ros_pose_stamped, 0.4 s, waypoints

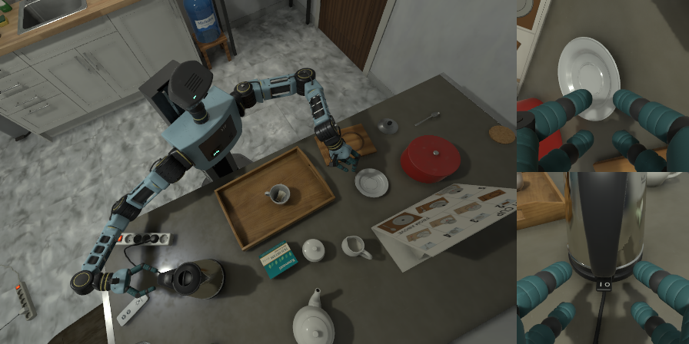R 295 -586 879, 66 61 -43, 68 -73 0, 45, tips 19 -31 131, 19 31 131, -19 31 131, -19 -31 131. L 623 261 865, 61 10 -79, -76 -22 -61, 15, tips 19 15 131, 19 -16 131, -19 -15 131, -19 16 131. Base. Camera 690 -250 1781, -36 25 -90, 76 64 -13
right_pose: {position: {x: 0.2949, y: -0.5858, z: 0.8787}, orientation: {x: -0.787, y: -0.307, z: -0.497, w: 0.197}}
right_gripper: {position: 0.0455}
right_thumb: {thumb_x: 0.0187, thumb_y: -0.0308, thumb_z: 0.1313}
right_index: {index_x: 0.0186, index_y: 0.0308, index_z: 0.1311}
right_middle: {middle_x: -0.0186, middle_y: 0.0311, middle_z: 0.1313}
right_ring: {ring_x: -0.0186, ring_y: -0.0309, ring_z: 0.1310}
left_pose: {position: {x: 0.6226, y: 0.2615, z: 0.8647}, orientation: {x: -0.750, y: 0.575, z: -0.223, w: 0.238}}
left_gripper: {position: 0.0148}
left_thumb: {thumb_x: 0.0186, thumb_y: 0.0151, thumb_z: 0.1314}
left_index: {index_x: 0.0186, index_y: -0.0158, index_z: 0.1311}
left_middle: {middle_x: -0.0186, middle_y: -0.0151, middle_z: 0.1308}
left_ring: {ring_x: -0.0186, ring_y: 0.0155, ring_z: 0.1307}
base: {forward: 0.0000, left: 0.0000, turn_left: 0.000}

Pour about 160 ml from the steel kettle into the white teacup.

right_pose: {position: {x: 0.2950, y: -0.5859, z: 0.8785}, orientation: {x: -0.787, y: -0.307, z: -0.497, w: 0.196}}
right_gripper: {position: 0.0460}
right_thumb: {thumb_x: 0.0187, thumb_y: -0.0311, thumb_z: 0.1313}
right_index: {index_x: 0.0186, index_y: 0.0309, index_z: 0.1313}
right_middle: {middle_x: -0.0186, middle_y: 0.0309, middle_z: 0.1315}
right_ring: {ring_x: -0.0186, ring_y: -0.0314, ring_z: 0.1312}
left_pose: {position: {x: 0.6359, y: 0.2844, z: 0.8431}, orientation: {x: -0.704, y: 0.594, z: -0.251, w: 0.297}}
left_thumb: {thumb_x: 0.0186, thumb_y: 0.0152, thumb_z: 0.1314}
left_middle: {middle_x: -0.0186, middle_y: -0.0156, middle_z: 0.1315}
